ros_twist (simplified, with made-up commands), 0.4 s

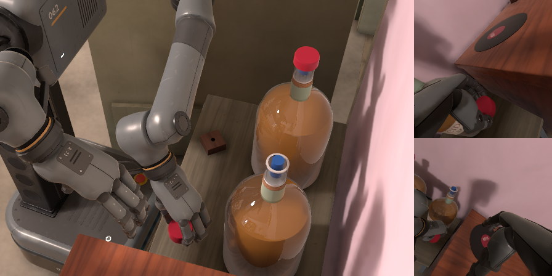R 431 -427 456, 0 0 -100, 100 0 0, 96, tips 17 -13 122, 29 106 124, 6 107 125, -18 107 121. L 484 -297 171, 2 -1 -100, -91 41 -2, 39, tips 16 -20 123, 26 -75 124, 6 -77 124, -14 -68 121. Camera 724 -774 1182, -21 56 -80, 93 36 0

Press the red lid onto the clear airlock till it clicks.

right_twist: {linear: {x: 0.000, y: 0.000, z: 0.000}, angular: {x: 0.00, y: 0.00, z: 0.00}}
right_gripper: {position: 0.096}
right_thumb: {thumb_x: 0.000, thumb_y: 0.000, thumb_z: 0.000}
right_index: {index_x: 0.000, index_y: 0.000, index_z: 0.000}
right_middle: {middle_x: 0.000, middle_y: 0.000, middle_z: 0.000}
right_ring: {ring_x: 0.000, ring_y: 0.000, ring_z: 0.000}
left_twist: {linear: {x: 0.036, y: 0.018, z: 0.238}, angular: {x: 0.00, y: 0.00, z: 0.00}}
left_gripper: {position: 0.025}
left_thumb: {thumb_x: 0.000, thumb_y: 0.000, thumb_z: 0.000}
left_index: {index_x: 0.000, index_y: 0.000, index_z: 0.000}
left_middle: {middle_x: 0.000, middle_y: 0.000, middle_z: 0.000}
left_ring: {ring_x: 0.000, ring_y: 0.000, ring_z: 0.000}
